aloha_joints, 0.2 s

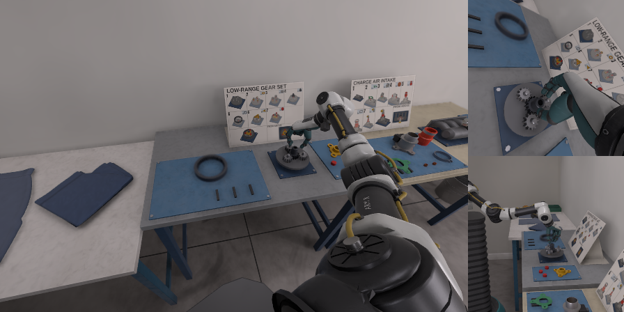R joints 32 59 57 78 -80 -53, 446 -626 110, -1 1 -100, 91 42 0, 33, tips 15 23 124, 24 71 125, 7 70 125, -10 41 64, -22 40 57. Torso joints 401. Base. Head -33 43. Camera 66 -52 640, 61 -39 -69, -54 -84 0
[0.561, 1.037, 0.992, 1.364, -1.392, -0.928, 0.34, 0.015, 0.023, 0.124, 0.024, 0.071, 0.125, 0.007, 0.070, 0.125, -0.010, 0.041, 0.064, -0.022, 0.040, 0.057, 0.401, 0.000, 0.000, 0.000, -0.575, 0.752]

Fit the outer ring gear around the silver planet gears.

[0.563, 1.039, 0.994, 1.365, -1.396, -0.925, 0.34, 0.015, 0.022, 0.124, 0.024, 0.070, 0.125, 0.007, 0.070, 0.125, -0.010, 0.041, 0.065, -0.021, 0.040, 0.059, 0.401, 0.000, 0.000, 0.000, -0.574, 0.752]
